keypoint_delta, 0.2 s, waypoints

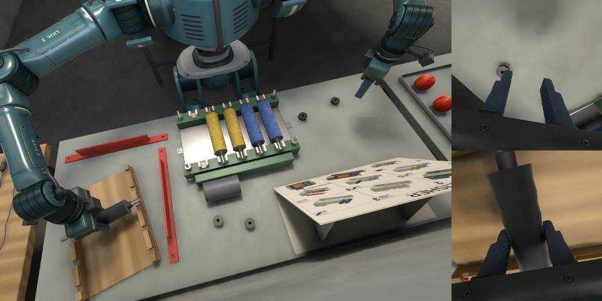R -387 599 107, -1 100 1, -48 -1 88, 42. L 387 525 471, 0 100 0, -60 0 -80, 38. Base. Camera 1491, -6 89 46, 100 7 0

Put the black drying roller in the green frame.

R580420570510500522490500478 L499500501501499499501500499 B500499500
